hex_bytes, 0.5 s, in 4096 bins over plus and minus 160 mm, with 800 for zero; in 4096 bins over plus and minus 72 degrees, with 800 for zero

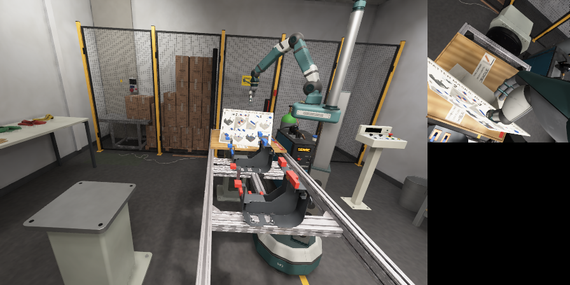R 322 175 1540, -14 79 -60, 21 61 76, 35, tips 15 22 125, 21 72 126, 4 72 126. Base. Camera 517, 2 34 94, 100 -5 0

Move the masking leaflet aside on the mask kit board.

88E8C98F48007FA7FB8867FF7BF800800842800800841800800800800
